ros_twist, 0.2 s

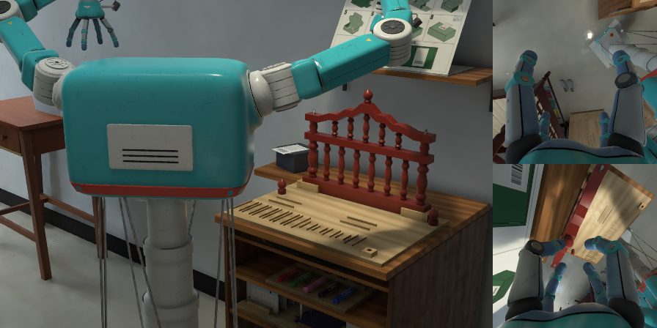R 446 -547 467, 5 2 -100, -58 82 -1, 43, tips 0 -28 123, 28 0 123, 0 28 123, -28 0 123. L 440 312 504, 0 0 -100, 0 -100 0, 126, tips 0 73 123, 73 0 123, 0 -73 123, -73 0 123. Base. Camera -1501 -368 746, 95 11 -30, 11 -99 -1

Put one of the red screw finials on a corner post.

right_twist: {linear: {x: -0.148, y: -0.164, z: 0.009}, angular: {x: 0.06, y: -0.10, z: -0.20}}
right_gripper: {position: 0.043}
right_thumb: {thumb_x: 0.000, thumb_y: 0.000, thumb_z: 0.000}
right_index: {index_x: 0.000, index_y: 0.000, index_z: 0.000}
right_middle: {middle_x: 0.000, middle_y: 0.000, middle_z: 0.000}
right_ring: {ring_x: 0.000, ring_y: 0.000, ring_z: 0.000}
left_twist: {linear: {x: 0.000, y: 0.000, z: 0.000}, angular: {x: 0.00, y: 0.00, z: 0.00}}
left_gripper: {position: 0.126}
left_thumb: {thumb_x: 0.000, thumb_y: 0.000, thumb_z: 0.000}
left_index: {index_x: 0.000, index_y: 0.000, index_z: 0.000}
left_middle: {middle_x: 0.000, middle_y: 0.000, middle_z: 0.000}
left_ring: {ring_x: 0.000, ring_y: 0.000, ring_z: 0.000}
cmd_vel: {linear: {x: 0.000, y: 0.000}, angular: {z: 0.00}}
